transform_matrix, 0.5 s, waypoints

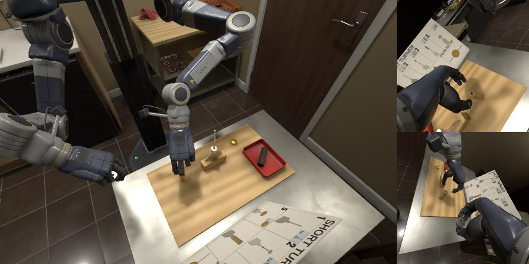R 521 -211 1037, 0 0 -100, 49 87 0, 20, tips 15 29 124, 24 65 125, 6 64 125, -10 43 56, -22 42 51. L 533 -16 945, 0 0 -100, -91 42 0, 46, tips 15 -16 124, 24 -77 126, 6 -77 125, -10 -40 66, -21 -39 60. Base. Camera 858 -103 1521, -56 28 -78, 49 87 -4
right matrix: -0.869 0.494 0.003 0.521 0.494 0.869 0.004 -0.211 -0.001 0.005 -1.000 1.037; gripper: 0.020; thumb: 0.015 0.029 0.124; index: 0.024 0.065 0.125; middle: 0.006 0.064 0.125; ring: -0.010 0.043 0.056; little: -0.022 0.042 0.051
left matrix: -0.422 -0.906 -0.002 0.533 -0.906 0.422 -0.001 -0.016 0.002 0.001 -1.000 0.945; gripper: 0.046; thumb: 0.015 -0.016 0.124; index: 0.024 -0.077 0.126; middle: 0.006 -0.077 0.125; ring: -0.010 -0.040 0.066; little: -0.021 -0.039 0.060
base: 0.000 0.000 0.000

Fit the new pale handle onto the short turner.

right matrix: -0.875 0.484 0.001 0.521 0.484 0.875 0.000 -0.211 -0.001 0.001 -1.000 1.037; gripper: 0.006; thumb: 0.015 0.038 0.122; index: 0.023 0.060 0.124; middle: 0.006 0.061 0.124; ring: -0.011 0.042 0.057; little: -0.021 0.042 0.052
left matrix: -0.422 -0.907 -0.001 0.534 -0.907 0.422 -0.001 -0.016 0.002 0.000 -1.000 0.942; ring: -0.010 -0.041 0.066
base: 0.000 0.001 0.000
